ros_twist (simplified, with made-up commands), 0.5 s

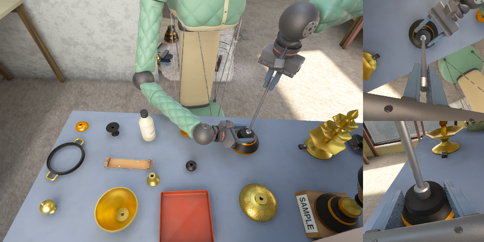R 673 67 77, -9 96 -26, 100 9 0, 63. L 672 73 350, 0 0 -100, -77 -63 0, 10. Base. Camera 1137 -276 792, -62 7 -78, 12 99 0

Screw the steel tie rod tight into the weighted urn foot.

right_twist: {linear: {x: -0.001, y: 0.000, z: 0.001}, angular: {x: 0.01, y: -0.01, z: 0.00}}
right_gripper: {position: 0.086}
left_twist: {linear: {x: -0.001, y: 0.000, z: 0.002}, angular: {x: 0.00, y: 0.00, z: 0.01}}
left_gripper: {position: 0.023}
cmd_vel: {linear: {x: 0.000, y: 0.000}, angular: {z: 0.000}}
